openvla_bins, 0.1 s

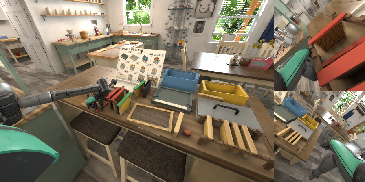R 514 82 117, 2 83 55, 44 -51 74, 96, tips 15 -12 123, 21 106 124, 4 106 125, -13 107 122, -28 104 102. L -239 110 680, 3 83 56, 89 23 -40, 27, tips 15 -26 124, 24 -68 125, 6 -68 125, -10 -40 67, -21 -39 60. Base. Head 26 32. Camera 1410, -2 -83 -56

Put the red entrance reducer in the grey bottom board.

128 128 128 128 128 128 255 128 128 128 128 128 128 128 128 128 128 128 128 128 128 128 128 129 128 128 128 128 73 128 128 128 128 128 128 128 128 128 128 128 128 128 128 128 128 128 128 128 128
